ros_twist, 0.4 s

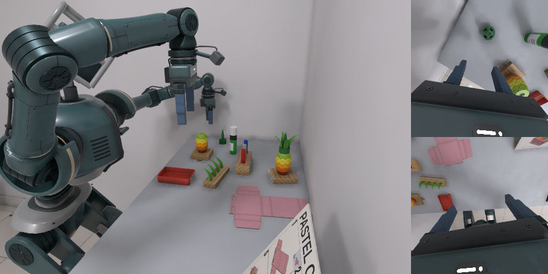R 403 -107 358, 0 0 -100, 0 -100 0, 110. L 391 565 132, 1 1 -100, 28 -96 0, 58. Base. Camera 527 -745 535, -11 93 -35, 99 11 -3

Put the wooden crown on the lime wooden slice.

right_twist: {linear: {x: 0.000, y: 0.000, z: 0.000}, angular: {x: 0.00, y: 0.00, z: 0.00}}
right_gripper: {position: 0.110}
left_twist: {linear: {x: 0.131, y: 0.016, z: -0.060}, angular: {x: -0.01, y: -0.01, z: 0.18}}
left_gripper: {position: 0.058}
cmd_vel: {linear: {x: 0.000, y: 0.000}, angular: {z: 0.000}}
